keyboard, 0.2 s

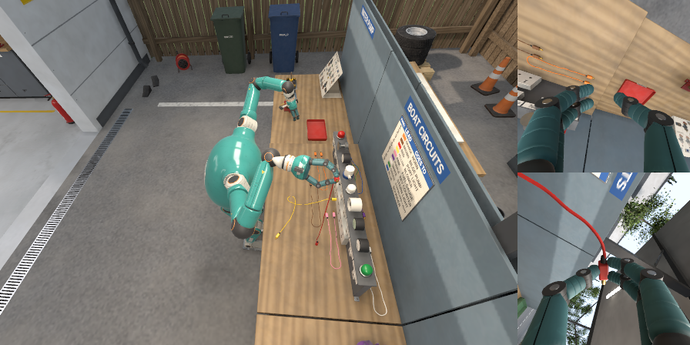R 213 679 503, 91 4 -41, 25 -83 49, 9, tips 0 -14 145, 12 13 147, -12 12 146. L 168 1042 1289, 22 97 5, -27 1 96, 28, tips 0 23 145, 12 -22 146, -12 -22 146. Base. Camera 2197, -5 78 62, 100 7 0

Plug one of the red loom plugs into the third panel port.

R> a1 r40 w12 k1 q1 l7 x9 thumb 0 1 0
